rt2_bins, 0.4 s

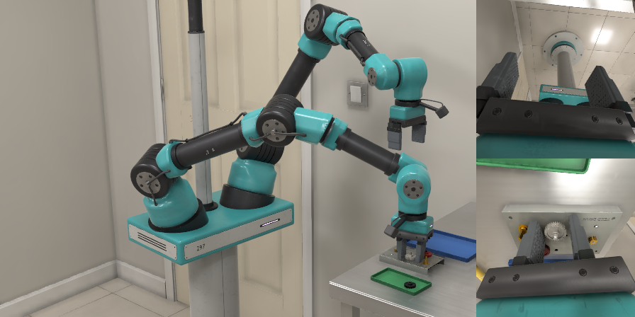R 758 49 882, -1 0 -100, -96 -29 1, 36. L 609 219 1121, 0 0 -100, 0 -100 0, 94. Camera 1802 -1407 1653, -73 62 -28, 65 76 -3

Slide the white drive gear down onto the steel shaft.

0 128 128 150 128 128 128 158 128 128 128 128 128 128 0
